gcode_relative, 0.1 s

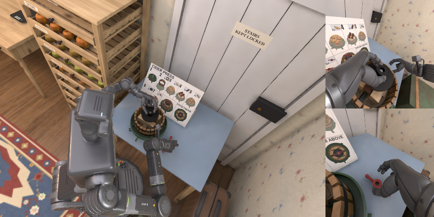R 402 100 75, 16 47 -87, 95 -32 0, 56, tips 15 11 124, 23 82 125, 6 82 125, -10 40 66, -21 39 60. L 298 258 209, 10 -82 -56, -99 -11 -1, 31, tips 15 -24 124, 23 -70 125, 6 -69 125, -10 -43 56, -22 -42 51. Base. Camera 124 -355 1225, 21 51 -83, 97 -19 13

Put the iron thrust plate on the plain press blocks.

T1 G91 G1 X0.0 Y0.0 Z0.0 A0.0 B0.0 C0.0 S56.3
T2 G91 G1 X0.2 Y0.5 Z-6.3 A0.0 B0.0 C0.0 S16.1
